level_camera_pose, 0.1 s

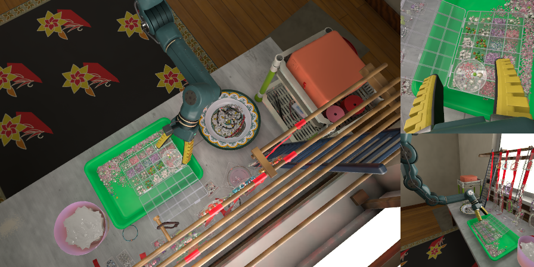R -77 971 216, -35 74 -57, -85 0 53, 78. Base. Camera 1048, 2 96 28, 100 -2 0
R481743304465574443415500553078 B500500500

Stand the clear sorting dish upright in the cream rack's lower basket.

R480748302465574443415500553077
